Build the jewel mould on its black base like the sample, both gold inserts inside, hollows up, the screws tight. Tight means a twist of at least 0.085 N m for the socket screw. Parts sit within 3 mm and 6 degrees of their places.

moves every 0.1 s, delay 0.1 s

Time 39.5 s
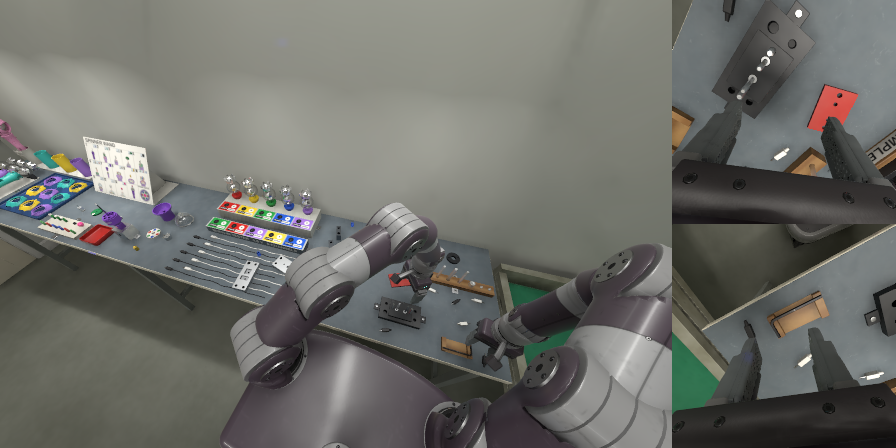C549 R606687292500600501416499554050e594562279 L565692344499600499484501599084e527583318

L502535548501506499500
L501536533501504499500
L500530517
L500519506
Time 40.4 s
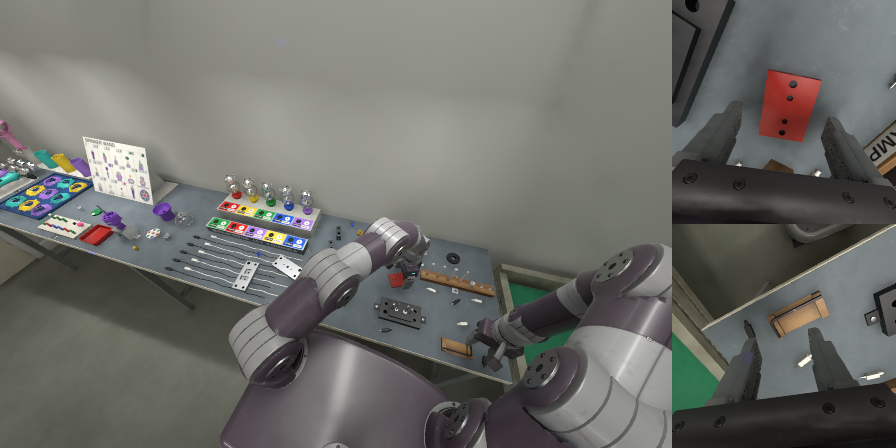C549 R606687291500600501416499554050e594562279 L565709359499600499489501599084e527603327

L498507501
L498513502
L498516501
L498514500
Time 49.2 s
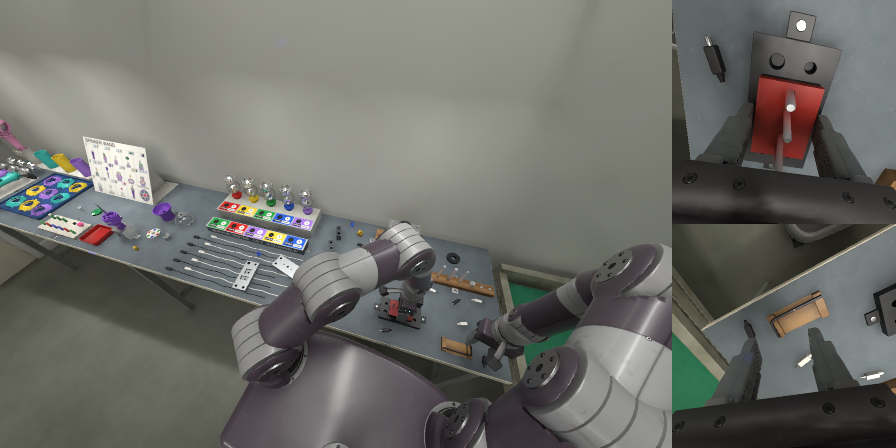C549 R606687292500600501416499554050e594562279 L559709327499600499529501596070e531590311

hold
L498497499
L499489499
L499480499
L499469499
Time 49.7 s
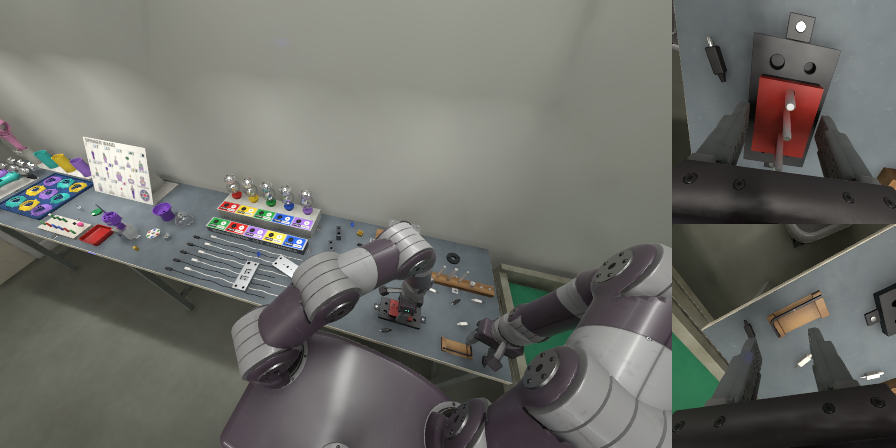C549 R606687292499600501416499554050e594562279 L559707326499600499529501596070e530586311

L499464499
L498464500
L494469502
L482477507
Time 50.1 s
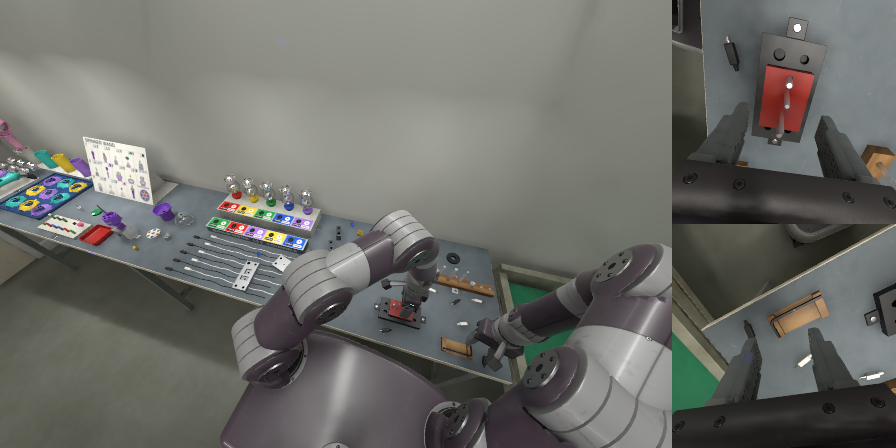C549 R606687292499600501416499554050e594562279 L559693327500600500529500596070e525575309

L468486513
L453493520
L443496525
L438499527
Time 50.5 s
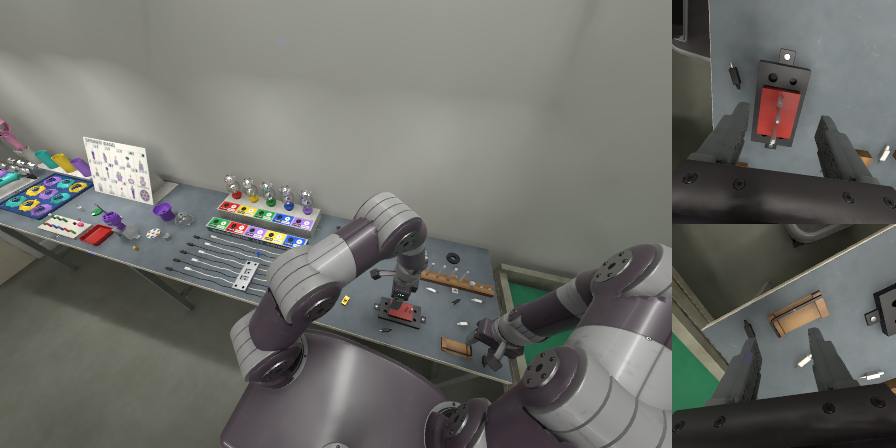C549 R606687292499600501416499554050e594562279 L544688333500600499529501596070e515568315

L438500527
L437502526501499501500
L437503526
L437504527
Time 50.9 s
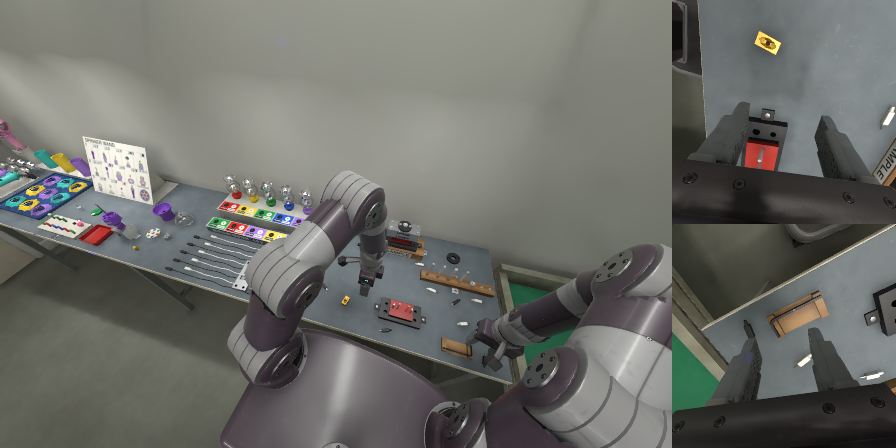C549 R607687292499600501416499554050e595562279 L519688344500600499529501596070e501566324

L437504527
L438505527
L438505526
L437506526
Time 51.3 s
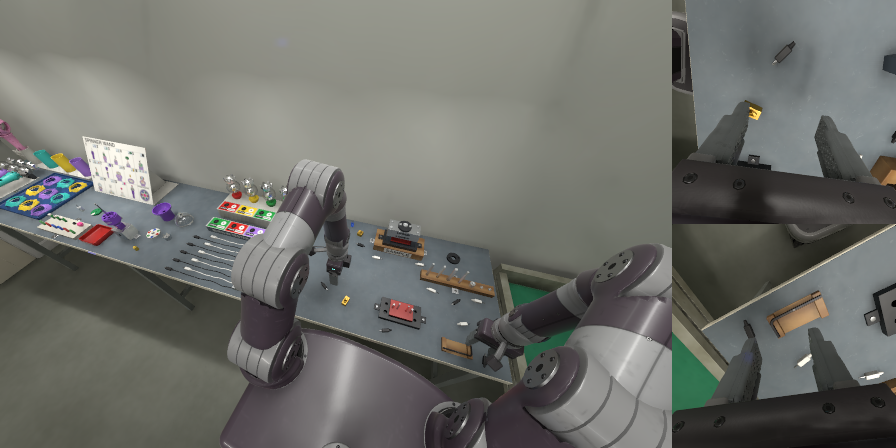C549 R607687291500600501416499554050e595562279 L494690355500600499529501596070e484567333

L437506527
L438507527501500501500
L438507527
L438508527
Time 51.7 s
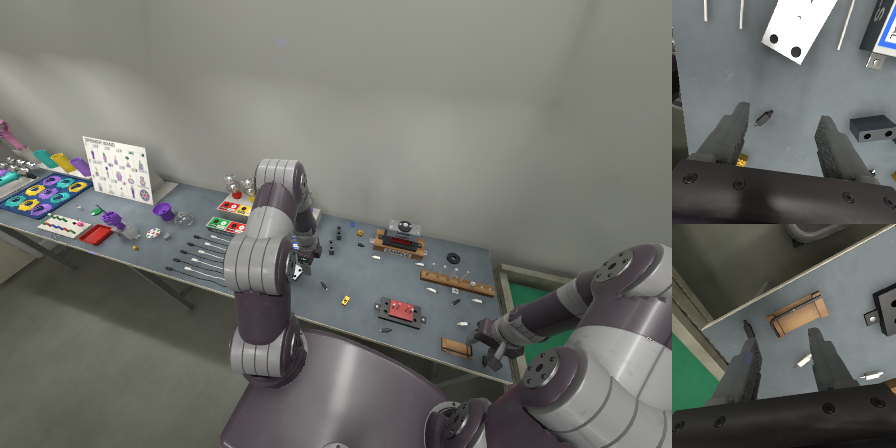C549 R607687291500600501416499554050e595562279 L469693366500600499529501596070e466571339

L437508527
L438508526
L438509526
L438510527
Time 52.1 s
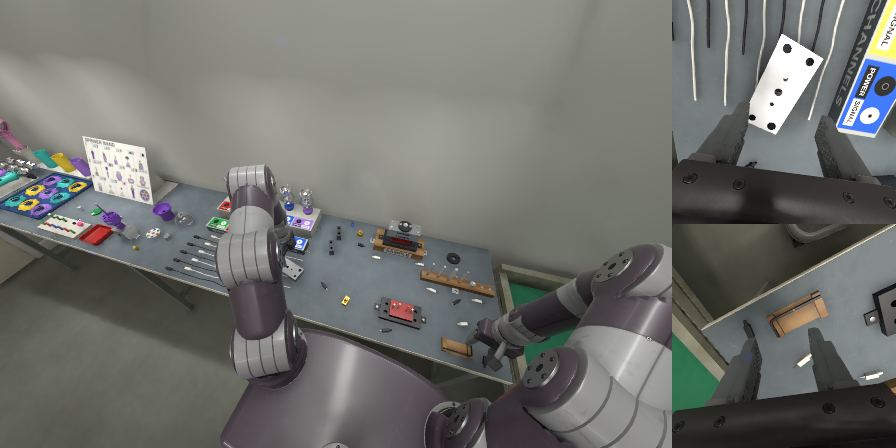C549 R607687291500600501416499554050e595562279 L444696377500600499529501596070e450580343

L440511526
L443512525
L449512522
L463512516
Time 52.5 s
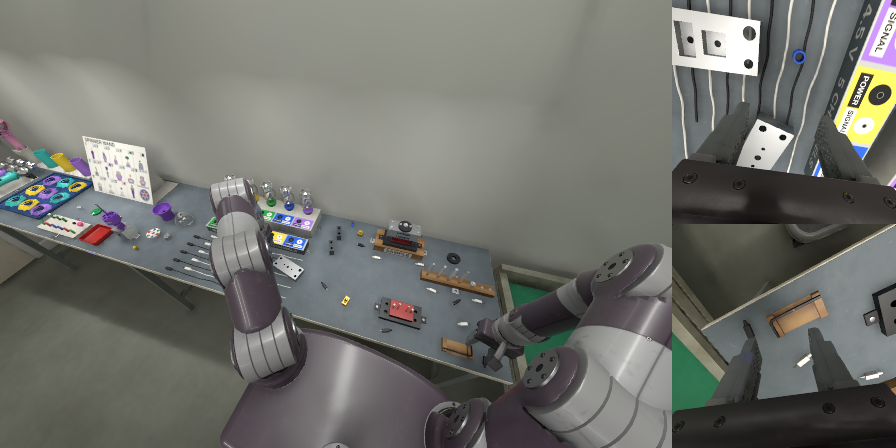C549 R607687291500600501416499554050e595562279 L420701387500600499529501596070e437593346

L477510509
L489505504
L497501501501500500500
hold
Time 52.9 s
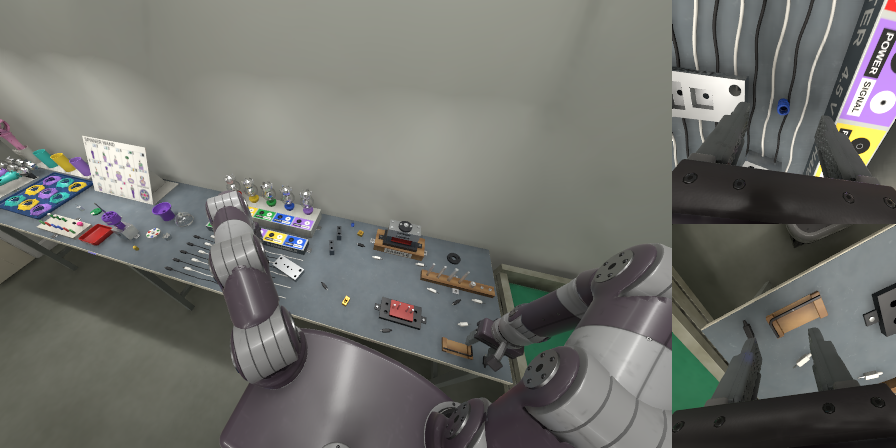C549 R607687291500600501416499554050e595562278 L411705391500600499529501596070e434599346

hold
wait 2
L501498499
L502498499
hold
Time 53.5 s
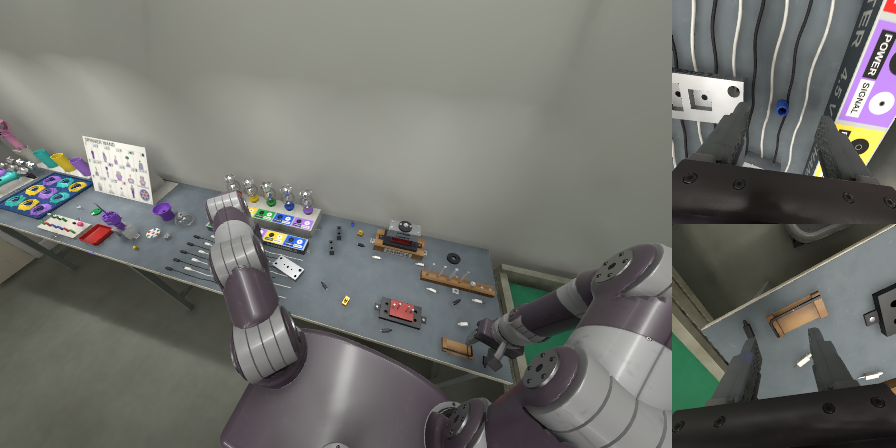C549 R607687291500600501416499554050e595562279 L411705391500600499529501596070e434599346

hold
L500500499500500500460
L501504498
L501510497
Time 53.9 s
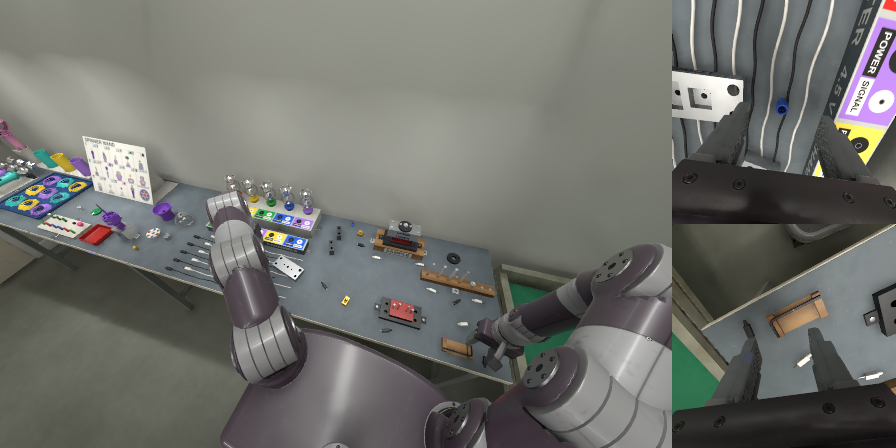C549 R607687291500600501416499554050e595562279 L412705391500600499529501596046e434600346

L501517497
L501521498
L500519499
L500513499
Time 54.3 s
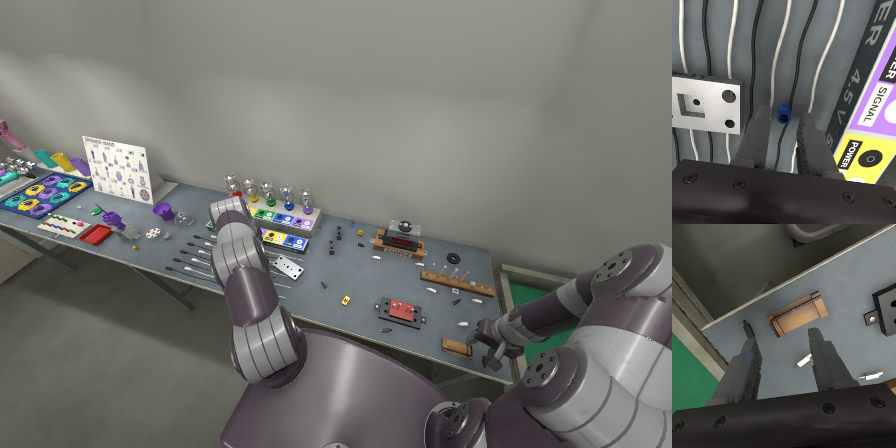C549 R607687291500600501416499554050e595562279 L412713390500600499529501596030e434606347

L500506499
hold
hold
hold
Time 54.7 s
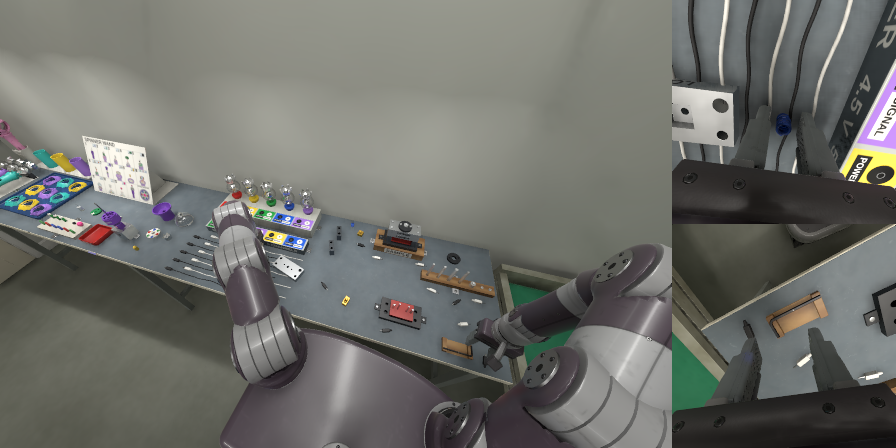C549 R607687291500600501416499554050e595562279 L412715390500600499529501596030e434608347

L501499499501500500470
hold
hold
hold
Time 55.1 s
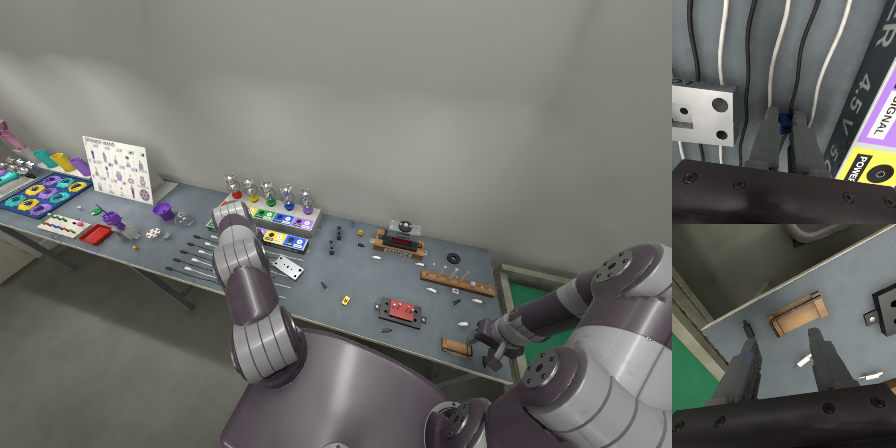C549 R607687291500600501416499554050e595562279 L412715391500600500529500596014e434608347

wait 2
L501491498
L503485497
L514482493
L528484486
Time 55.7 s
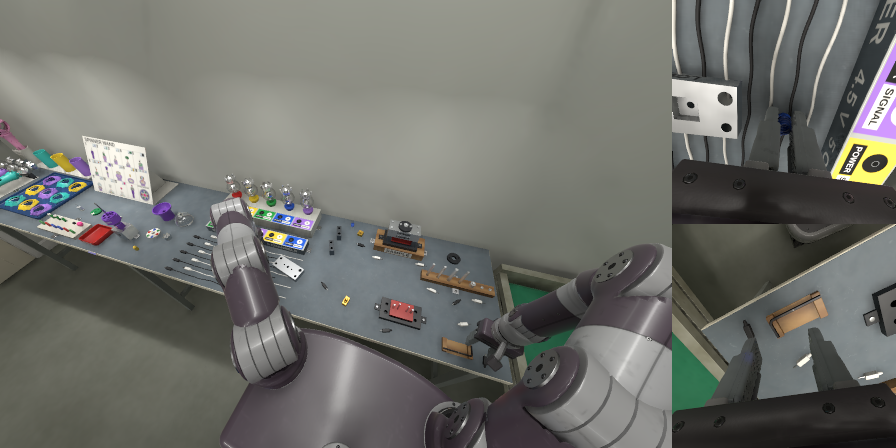C549 R607687291500600501416499554050e595562279 L414711389500600500529500596014e435602347

L543484480
L554484475499500500500
L559485473
L560486472
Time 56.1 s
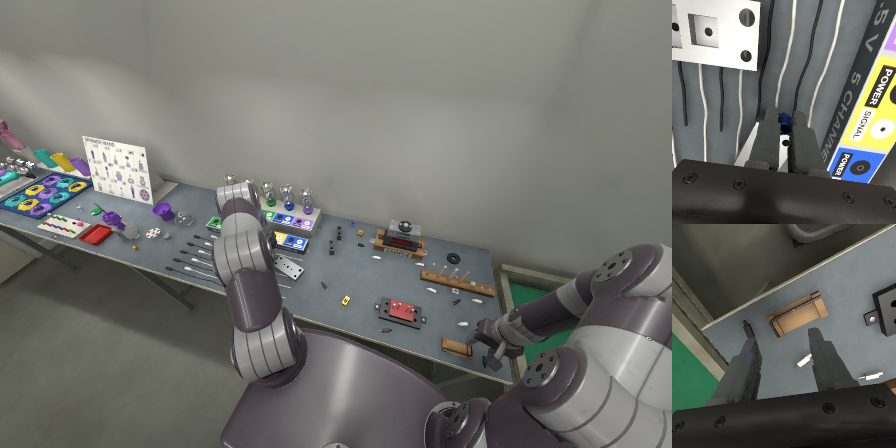C549 R607687291500600501416499554050e595562279 L431706382499600500529500596014e443591346

L561488471
L561489472
L561490472
L561490472
